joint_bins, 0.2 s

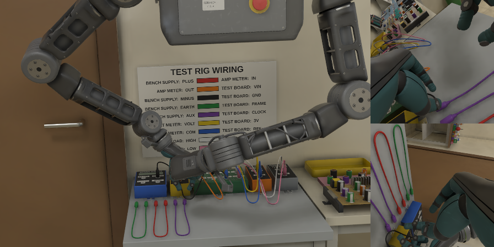R joints -8 17 -98 93 -80 -57 18, 90 122 128, 86 -1 -50, 0 100 -1, 14, tips 15 27 125, 15 67 126, 7 44 74, -10 40 66. L joints 26 54 -93 109 55 -24 -38, 196 121 62, 0 0 -100, 5 100 0, 6, tips 15 -32 124, 15 -62 125, 6 -44 74, -10 -40 66. Torso joints 589. Base. Camera -1296 153 610, 97 -3 -23, -4 -100 -4

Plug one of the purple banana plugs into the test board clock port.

128 128 128 128 128 128 128 37 128 128 128 128 128 128 128 128 128 128 128 128 127 118 122 109 136 138 117 17 128 128 128 128 128 128 128 128 128 128 128 128 128 128 128 128
